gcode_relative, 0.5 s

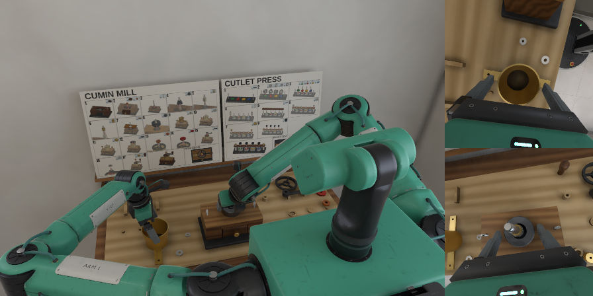R 539 72 125, 53 0 -85, 1 -100 0, 79. L 552 337 83, -2 -25 -97, -100 4 2, 108. Camera -290 343 932, 80 -23 -55, -27 -96 0

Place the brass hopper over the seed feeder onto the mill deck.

T1 G91 G1 X-5.6 Y-6.0 Z93.9 A0.2 B3.0 C2.6 S78.6
T2 G91 G1 X-0.2 Y-0.4 Z-5.1 A-0.1 B0.3 C0.0 S60.4
